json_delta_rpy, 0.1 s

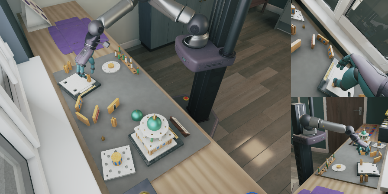R 681 35 123, 1 2 -100, 82 57 2, 34, tips 15 23 124, 24 71 126, 6 71 125, -10 40 64, -22 40 58. Base. Camera 603 901 798, -18 -66 -73, -96 27 -1

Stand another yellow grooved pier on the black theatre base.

{"arm": {"position": {"x": -5.1, "y": 21.3, "z": -0.6}, "rotation": {"roll": -0.1, "pitch": 0.0, "yaw": 0.9}}}
